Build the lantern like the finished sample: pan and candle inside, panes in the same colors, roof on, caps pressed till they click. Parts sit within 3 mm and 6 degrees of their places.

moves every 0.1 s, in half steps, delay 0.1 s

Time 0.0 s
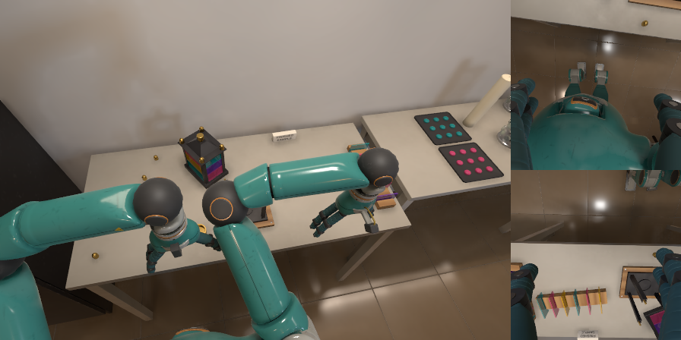C554 R560660329500600500404500474126t500425646i512574647m488574647e489622319 L467652302500600500597500526126t500575645i512426647m488426647e396614289

hold
R501494498e503502507 L501494498
R501480498502500501500e506502516 L501480498502500501500e505496511
R502462497e509494516 L501462496e507488512
R502450497502500501500e511484512 L501450496502500501500e508478506
R501442496e513478506 L502444494e511468498
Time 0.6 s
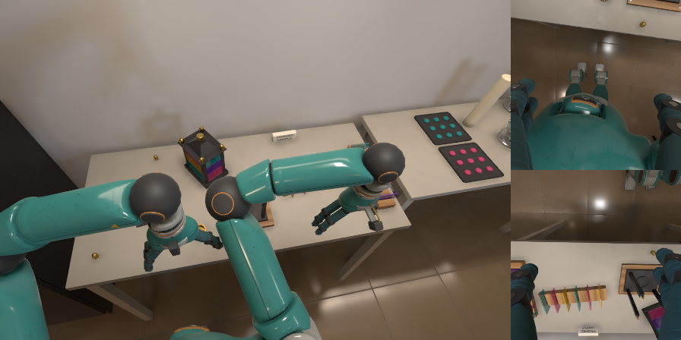C554 R560654328499600501404499474126t500425646i512574647m488574647e490621321 L467645302500600501596500526126t500575645i512426647m488426647e397613291

R501452496503500499500e509476501 L502452497502500501500e507466493
R501462498e505476496 L501460498e504466491
R500460500e508472491 L501460498e503464488
R501456498e509470487 L501456498e503460481
R501460498e510474485 L500460500e503464478
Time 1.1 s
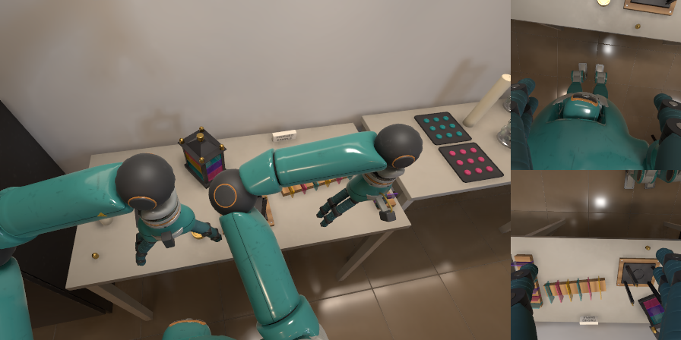C554 R560641327499600503404500474126t500425646i512574647m488574647e493614320 L467632301499600502597500526126t500575645i512426647m488426647e399603288

R499468502e510486485 L498468503e503472481
R497480508497500501500e509496482 L497480508498500499500e503480481
R497496512496500499500e506506487 L497496512497500498500e502496487
R496508509496500499500e501512498 L496508509496500499500e500508500
hold
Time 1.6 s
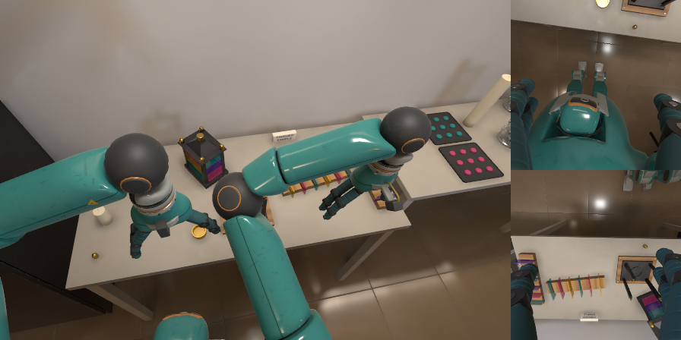C554 R560635328500600500403500474126t500425646i512574647m488574647e495611316 L467626302500600501597500526126t500575645i512426647m488426647e400596283

L499498502
L502492497503500499500
hold
B500499500
B502496500
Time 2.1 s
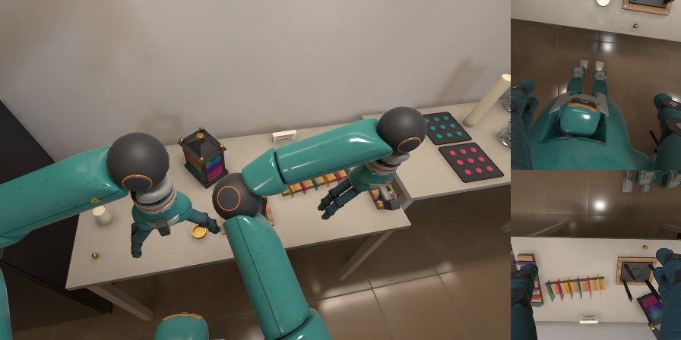C554 R560636328499600500403499474126t500425646i512574647m488574647e495612317 L467627302500600500597500526126t500575645i512426647m488426647e400597284

B504491500
B506487500
R506500502 B508483500
B509480501
B511476501
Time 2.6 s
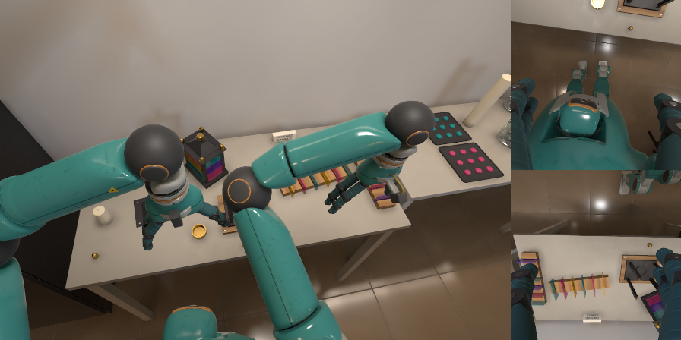C554 R565636333499600500403499474126t500425646i512574647m488574647e500612320 L472627307500600500596500526126t500575645i512426647m488426647e404597288

R500500500 L500498500 B512473500
B513470500
B514468501
B516466501
B517464501
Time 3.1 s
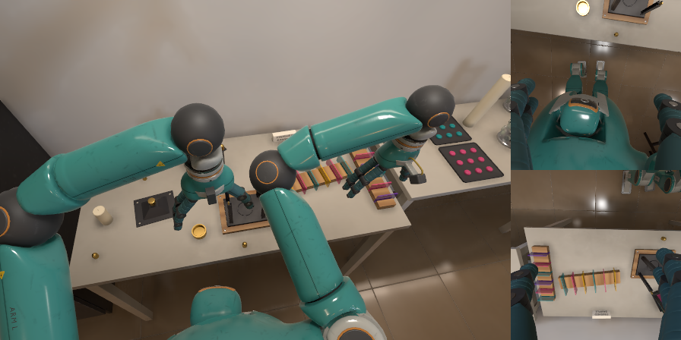C554 R578636344499600500404499473126t500425646i512574647m488574647e512612331 L485627318500600500596500527126t500575645i512426647m488426647e416597298

B517463500
B517462500
B517461501
B517461501
B517462501
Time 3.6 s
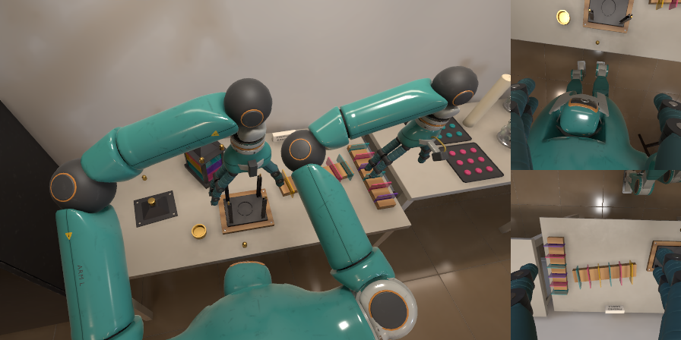C554 R595636359499600500404499473126t500425646i512574647m488574647e529612345 L502627332500600500596500527126t500575645i512426647m488426647e433597312

B517463500
B517465501
B516466501
B514468501
B513471500
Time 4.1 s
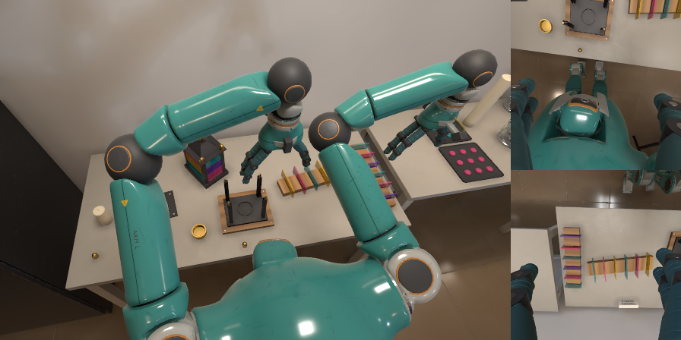C554 R611636373499600500404499473126t500425646i512574647m488574647e545612359 L518627346500600500596500527126t500575645i512426647m488426647e449597326

B512474500
B511477500
B509480500
B507483500
B505487501
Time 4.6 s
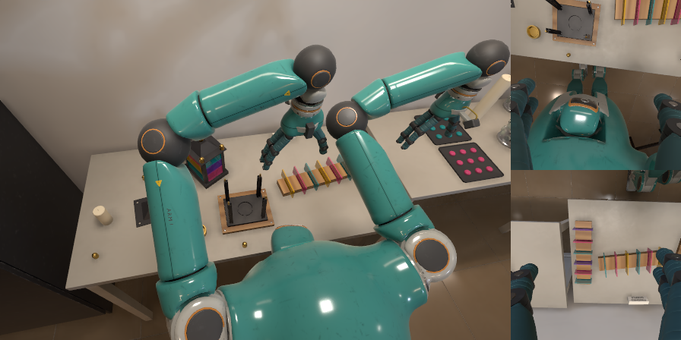C554 R622636382499600500404499473126t500425646i512574647m488574647e556612369 L528627356500600500596500527126t500575645i512426647m488426647e461597335

B504492501
B502496500
hold
hold
hold
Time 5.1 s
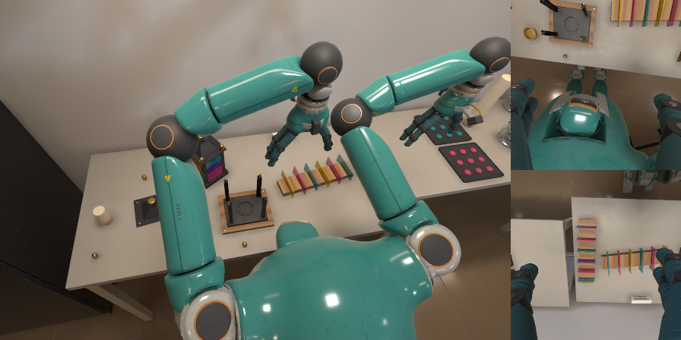C554 R624636384499600500404499473126t500425646i512574647m488574647e560612372 L531627357500600500596500527126t500575645i512426647m488426647e464597338

hold
hold
L484512499t500495500i500505500m500505500e479498491
L465528498t500488500i500512500m500512500e457494481
L445544497t500488500i500512500m500512500e435494471
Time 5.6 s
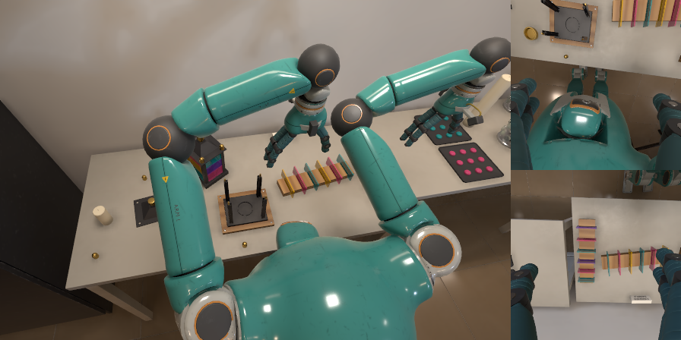C554 R624636384499600500404499473126t500425646i512574647m488574647e559612372 L529629357500600500596500527126t500572646i512429647m488429647e463597337

L430556497t500490500i500511500m500511500e424510473
L421560496t500493500i500511500m500511500
L418560496t500495500i500511500m500511500
L418564496t500495500i500511500m500511500
L420562495t500494500i500511500m500511500
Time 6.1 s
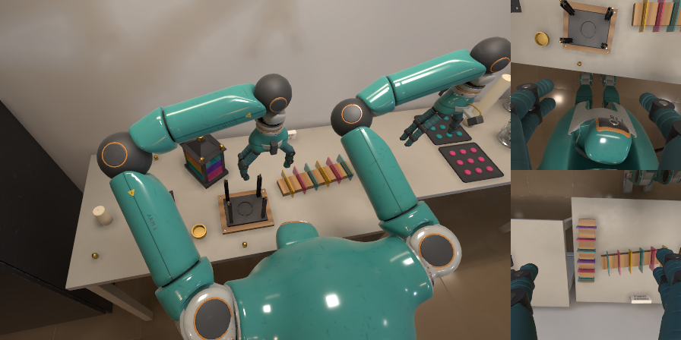C554 R624636384499600500404499473126t500425646i512574647m488574647e559612372 L509644357500600500596500527093t500558646i512448647m488448647e443602331

L418562496t500492500i500511500m500511500
L418564496t500492500i500504500m500504500
L418564496t500491500i500505500m500505500
L420564495t500491500i500504500m500504500e442534450
L420562495t500500499i500501500m500501500
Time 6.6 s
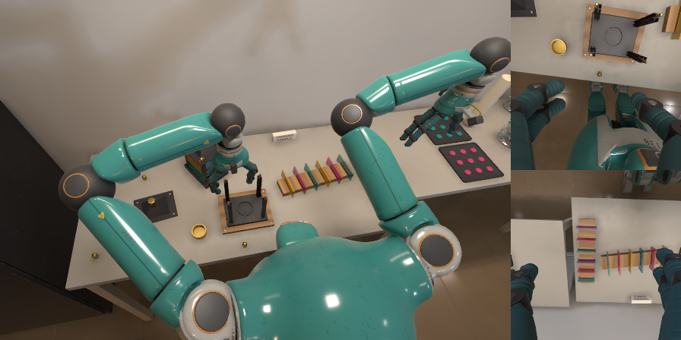C554 R624636384499600500404499473126t500425646i512574647m488574647e559612372 L487661356500600500596499527072t500547646i512458647m488458647e424614321

L420562497t500495499i500507499m500507499
L420564497t500498500i500501500m500501500
L424570495t500495500
L433576496
L440582496i500499500m500499500
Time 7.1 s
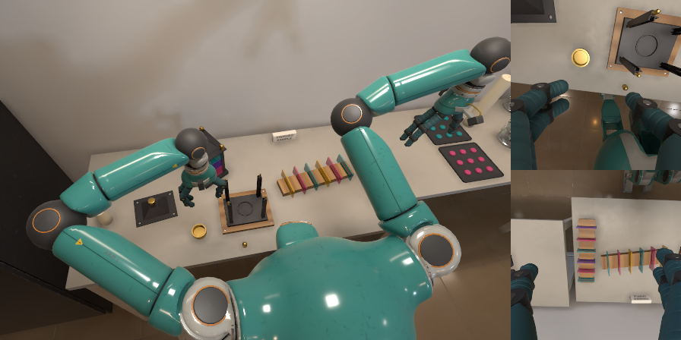C554 R624635384499600500404499473126t500425646i512574647m488574647e559612372 L466679355500600500596499527063t500541646i512462647m488462647e411623307

L452590497
L462594499499500502500
L477598499
L486600500
L494598498
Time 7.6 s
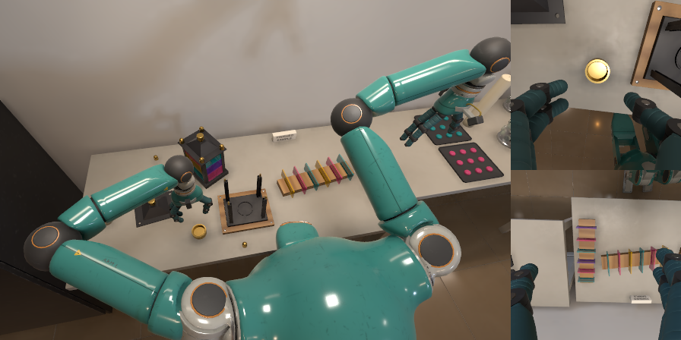C554 R624636384499600500404499473126t500425646i512574647m488574647e559612372 L456704355500600499596500527062t500540645i512461647m488461647e406634300

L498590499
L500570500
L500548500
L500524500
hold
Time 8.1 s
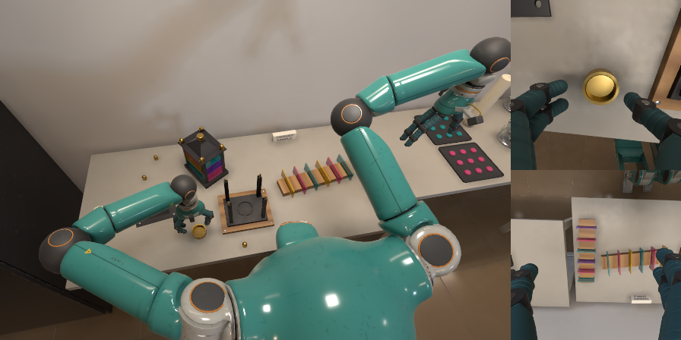C554 R624636384499600500404499473126t500425646i512574647m488574647e559612372 L455723355500600500596500527062t500540645i512461647m488461647e406645302

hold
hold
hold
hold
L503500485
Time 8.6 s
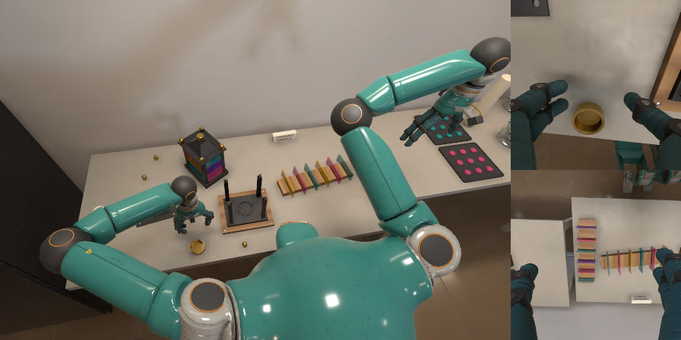C554 R624636384499600500404499473126t500425646i512574647m488574647e559612372 L456723355500600500596500527062t500540645i512461647m488461647e406645302

L507502468
L509504453
L509502446
L508502452500502500500
L505502467
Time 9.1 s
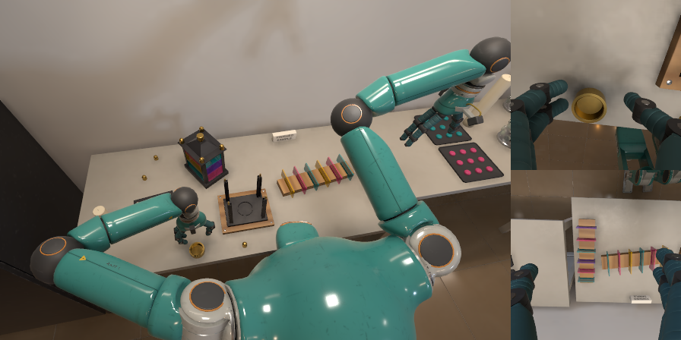C554 R624636384499600500404499473126t500425646i512574647m488574647e559612372 L457724344500600500596500527062t500540645i512461647m488461647e404645297

L504502483
hold
hold
hold
L502504487
L502512475
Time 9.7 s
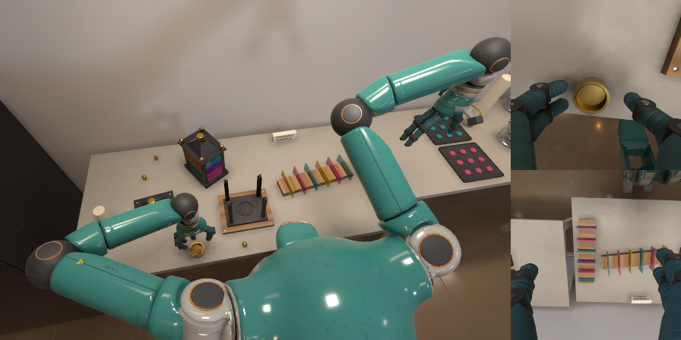C554 R624636384499600500404499473126t500425646i512574647m488574647e559612372 L458724341500600500596500527062t500540645i512461647m488461647e403644295

L501522477
L499530487500498500500
L499532494e501510503
L500528500
L500514500
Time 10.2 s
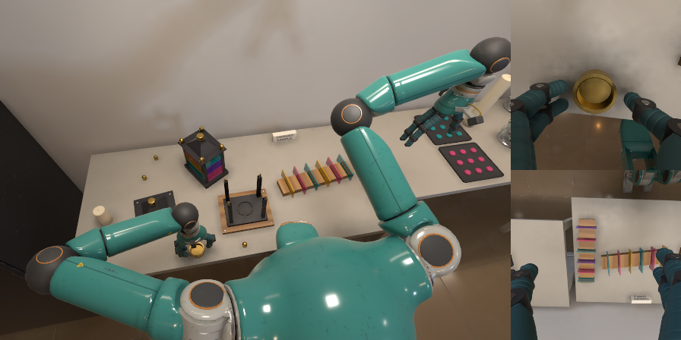C554 R624636384499600500404499473126t500425646i512574647m488574647e559612372 L458730337500600500596500527062t500540645i512461647m488461647e403646293

hold
hold
L500500500
Lt500496500i500504500m500504500
Lt500490500i500505500m500505500
Lt500495500i500505500m500505500
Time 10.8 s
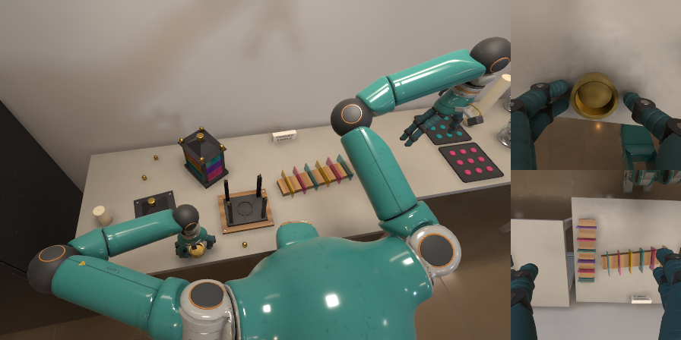C554 R624636384499600500404499473126t500425646i512574647m488574647e559612372 L458732337500600500596500527059t500538645i512463647m488463647e403647293

Lt500495500i500505500m500505500
L499500502t500496500i500505500m500505500
Lt500499500i500501500m500501500
Lt500493499i500505499m500505499
L500498500t500486497i500510498m500510498
L500494500t500482495i500513497m500513497
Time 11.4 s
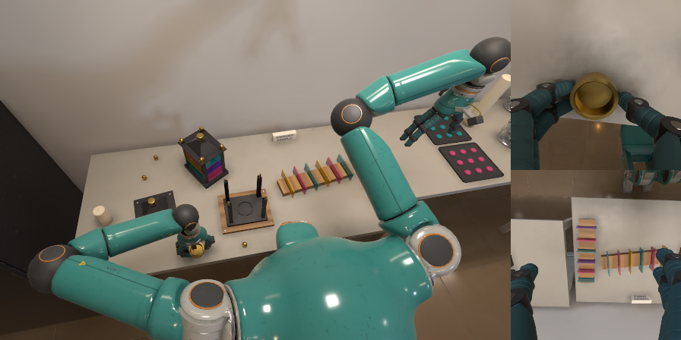C554 R624636384499600500404499473126t500425646i512574647m488574647e559612372 L458732337500600500596500527047t500532646i512468647m488468647e403647293

L500478500t500485495m500511497
L500456500500502500500t500486496i500513497m500512497
L502428501t500488497i500512498m500511498
L502406501500502500500t500489497i500511498m500510498
L502394501i500510498m500509498
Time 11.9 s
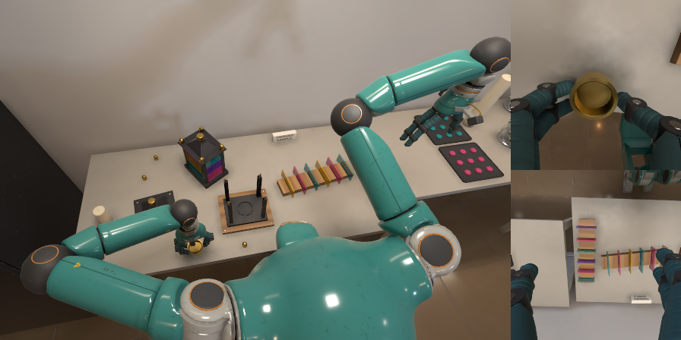C554 R624635384499600500404499473126t500425646i512574647m488574647e559612372 L458723337500600500596500526044t500530645i512469647m488469646e402642292

L505392503500502500500
L513396516t500489498
L526402529498504499500e513462530
L544418546e522472565
L557436562500504500500m500508499e531484590
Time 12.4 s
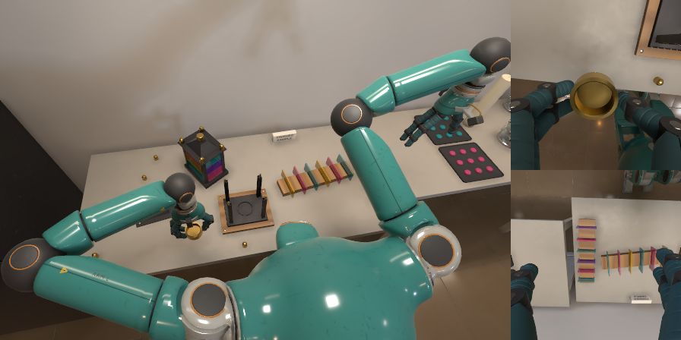C554 R624636384499600500404499473126t500425646i512574647m488574647e559612372 L461695340500600500597500524044t500530645i512469647m488469646e404630291

L568460571t500490498i500509499e541496604
L572470579502502501500
L573478578i500508499m500507499
L573482578500502500500t500491498
L574480580t500492498i500507498m500506499
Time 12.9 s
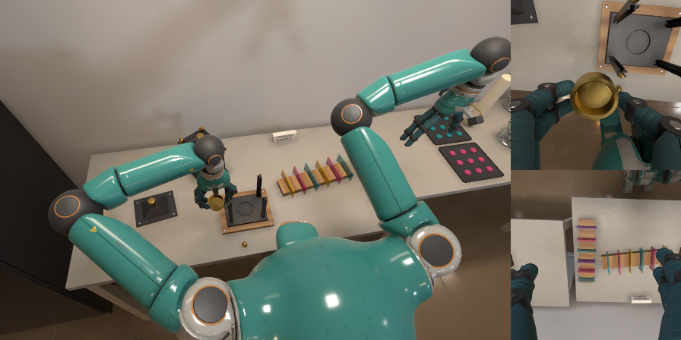C554 R624636384499600500404499473126t500425646i512574647m488574647e559612372 L479684359499600500598501522044t500530646i512469647m488469647e416628318

L572484576500504500500
L560514562i500506499
L542548545502502501500
L521576523i500507499
L504588508503502499500t500491498
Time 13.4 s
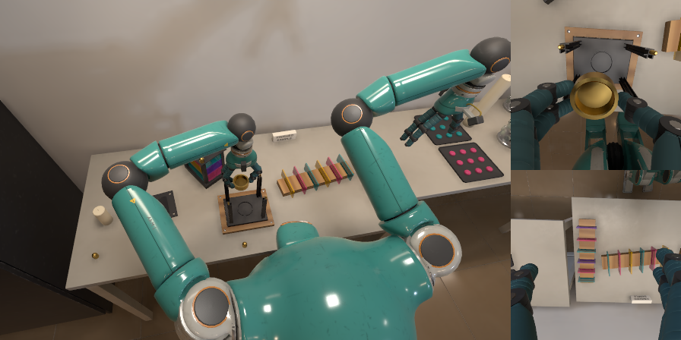C554 R624636384499600500404499473126t500425646i512574647m488574647e559612372 L496686376499600499598501520045t500531646i512469647m488469647e433630336

L498594499e494544501
L499592497e496542502
L499590497
L498586499
L499568502
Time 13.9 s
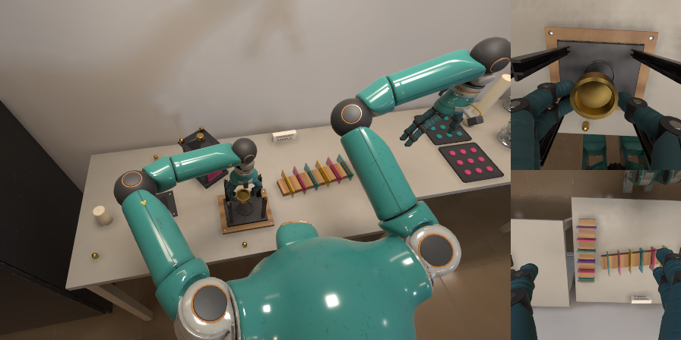C554 R624636384499600500404499473126t500425646i512574647m488574647e559612372 L497710377499600500598501519045t500531646i512469647m488469647e433643338

L500550500
L501526498
L498508499
hold
hold
